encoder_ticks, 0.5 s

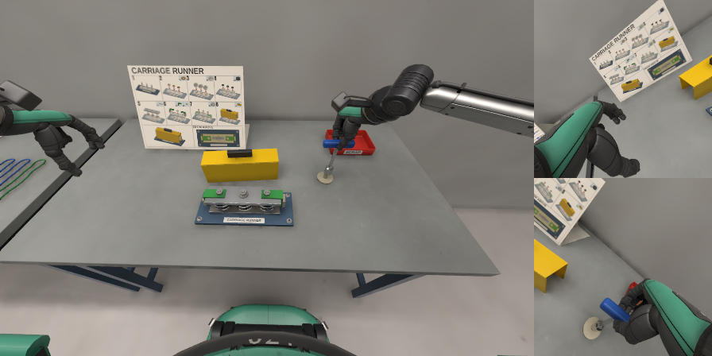R joints 99 60 -92 110 62 -62 52, 557 -196 962, 2 2 -100, 99 11 2, 14, tips 15 31 124, 19 61 126, 4 60 125, -13 58 122, -28 57 109. L joints 103 103 -85 125 75 -68 34, 426 418 1017, 0 0 -100, -99 -16 0, 72, tips 15 -3 124, 24 -90 125, 6 -90 125, -10 -40 66, -22 -39 59. Torso joints 241. Base. Camera 138 2 1289, 65 2 -76, 2 -100 0
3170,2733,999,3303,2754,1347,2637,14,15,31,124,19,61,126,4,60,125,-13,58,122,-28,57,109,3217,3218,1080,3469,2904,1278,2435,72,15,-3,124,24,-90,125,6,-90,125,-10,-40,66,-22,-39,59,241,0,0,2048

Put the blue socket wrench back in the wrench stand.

3162,2728,996,3302,2743,1353,2646,0,11,58,113,20,44,119,4,56,124,-12,53,120,-27,56,109,3217,3218,1080,3469,2904,1278,2435,72,15,-3,124,24,-90,125,6,-90,125,-10,-40,66,-21,-39,59,241,0,0,2048
